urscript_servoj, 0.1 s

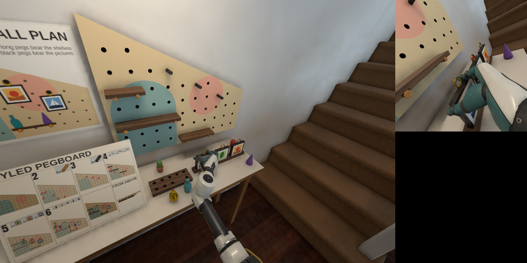R joints 18 12 81 -59 -40 143, 623 -396 102, 94 -4 -35, 2 -99 16, 81, tips 16 0 126, 21 83 129, 2 109 124, -13 107 121, -28 99 105. Torso joints 248. Base. Head -30 27. Camera 132 -49 645, 71 -44 -55, -49 -87 6
servoj([0.3089, 0.2067, 1.4164, -1.0297, -0.6908, 2.5006])
rq_move(39)
set_thumb([0.016, 0.000, 0.126])
set_index([0.021, 0.083, 0.129])
set_middle([0.002, 0.109, 0.124])
set_ring([-0.013, 0.107, 0.121])
set_little([-0.028, 0.099, 0.105])
set_torso([0.248])
set_base([0.000, 0.000, 0.0000])
set_head([-0.5180, 0.4723])

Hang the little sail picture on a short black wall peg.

servoj([0.3167, 0.2053, 1.4631, -0.9812, -0.7215, 2.4335])
rq_move(79)
set_thumb([0.015, 0.034, 0.125])
set_index([0.021, 0.083, 0.128])
set_middle([0.004, 0.084, 0.125])
set_ring([-0.012, 0.096, 0.124])
set_little([-0.028, 0.095, 0.107])
set_base([0.000, 0.000, -0.0002])
set_head([-0.5166, 0.4732])
